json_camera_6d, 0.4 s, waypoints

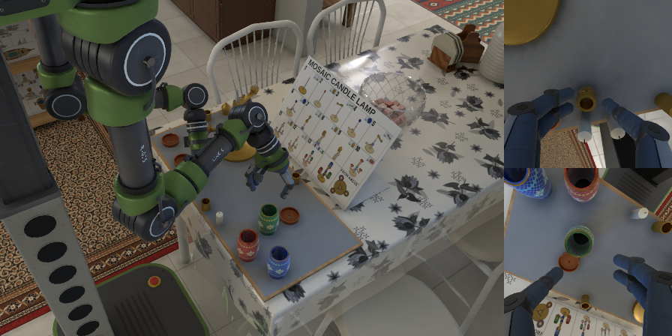R 46 57 1301, -4 69 72, -92 -31 25, 67, tips 0 -42 146, 12 42 147, -12 42 147. L -161 1 1486, -3 69 72, 21 71 -67, 37, tips 0 28 146, 12 -26 146, -12 -27 147. Base. Camera 1892, 3 -69 -72
{"right": {"position": [0.046, 0.057, 1.301], "rotation": [-0.399, 0.652, -0.645, -0.916, -0.313, 0.250], "gripper": 0.067, "thumb": [0.000, -0.042, 0.146], "index": [0.012, 0.042, 0.147], "middle": [-0.012, 0.042, 0.147]}, "left": {"position": [-0.161, 0.001, 1.486], "rotation": [0.978, -0.129, 0.167, 0.208, 0.708, -0.675], "gripper": 0.037, "thumb": [0.000, 0.028, 0.146], "index": [0.012, -0.026, 0.146], "middle": [-0.012, -0.027, 0.147]}, "base": [0.000, 0.000, 0.000]}

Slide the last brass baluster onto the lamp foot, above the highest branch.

{"right": {"position": [0.046, 0.057, 1.301], "rotation": [-0.399, 0.652, -0.645, -0.916, -0.313, 0.250], "gripper": 0.067, "thumb": [0.000, -0.042, 0.146], "index": [0.012, 0.042, 0.147], "middle": [-0.012, 0.042, 0.147]}, "left": {"position": [-0.162, 0.011, 1.496], "rotation": [0.978, -0.129, 0.166, 0.208, 0.708, -0.675], "gripper": 0.037, "thumb": [0.000, 0.027, 0.145], "index": [0.012, -0.027, 0.146], "middle": [-0.012, -0.026, 0.147]}, "base": [0.000, 0.000, 0.000]}
